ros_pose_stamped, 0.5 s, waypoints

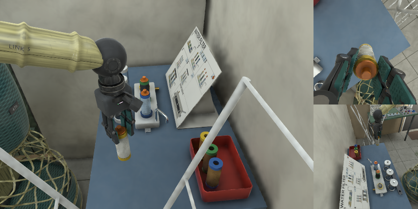R 706 -230 227, 0 0 -100, -71 -70 0, 37. Camera 870 -714 721, -9 77 -63, 100 9 -3
pose: {position: {x: 0.7059, y: -0.2302, z: 0.2270}, orientation: {x: -0.923, y: 0.385, z: 0.001, w: 0.001}}
gripper: {position: 0.0368}

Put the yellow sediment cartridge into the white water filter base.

pose: {position: {x: 0.7036, y: -0.0444, z: 0.2665}, orientation: {x: -0.923, y: 0.385, z: 0.001, w: 0.003}}
gripper: {position: 0.0271}
